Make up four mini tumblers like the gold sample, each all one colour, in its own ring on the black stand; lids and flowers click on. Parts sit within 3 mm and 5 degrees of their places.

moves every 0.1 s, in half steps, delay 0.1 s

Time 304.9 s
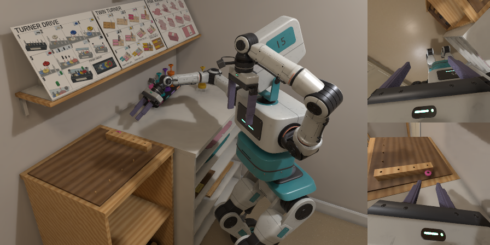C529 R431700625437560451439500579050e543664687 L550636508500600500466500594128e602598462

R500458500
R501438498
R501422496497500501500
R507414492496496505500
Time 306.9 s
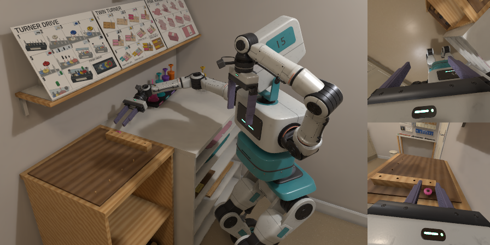C529 R413703610454535419413500550046e518665672 L550636508500600500466500594128e602597462

R495512496
hold
hold
hold
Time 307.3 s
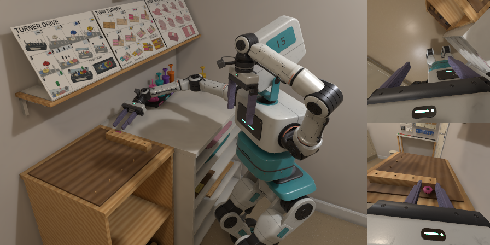C529 R412706610454535419413500550046e517667670 L550636508500600500466500594128e602597462

R498510495
R495520490
R494526487
R493526489
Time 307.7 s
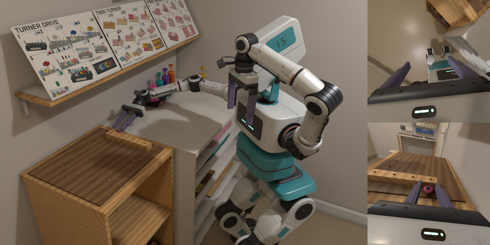C529 R411710608454535419413500549046e515668669 L550636508500600500466500594128e602597462

R496520494499500502500
R499514497
hold
R500502500
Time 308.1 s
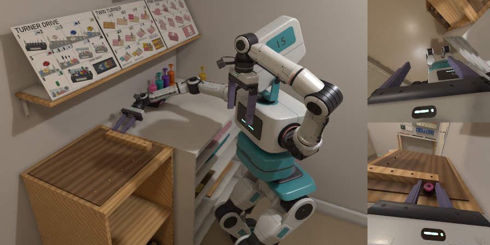C529 R411713607454534418413500549046e514670668 L550636508500600500466500594128e602597462

R500500500500500500476
hold
hold
hold
hold
